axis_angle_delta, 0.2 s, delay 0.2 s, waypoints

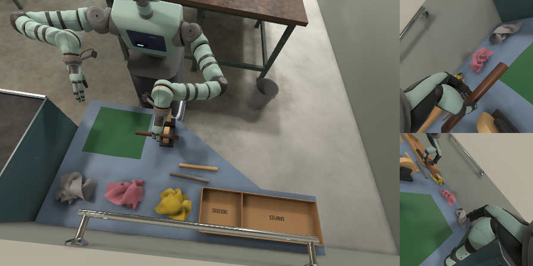R 514 -190 191, 29 4 -95, 91 30 29, 81, tips 13 -10 103, 18 89 104, 3 90 105. L 641 159 147, 0 0 -100, -100 0 0, 13, tips 13 -26 104, 18 -52 105, 3 -52 105. Base. Camera 961 297 875, -44 5 -90, -12 99 11

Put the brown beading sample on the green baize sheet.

right position: -2.3 -2.8 -2.8; rotation: 0.01 0.71 -0.70 14.9; thumb: 0.0 0.0 0.0; index: 0.0 0.0 0.0; middle: 0.0 0.0 0.0
left position: 0.0 0.1 0.0; gripper: 0.0; thumb: 0.1 -1.6 -0.5; index: -0.1 1.0 -0.3; middle: 0.1 0.6 -0.2
base: 0.0 0.0 0.0
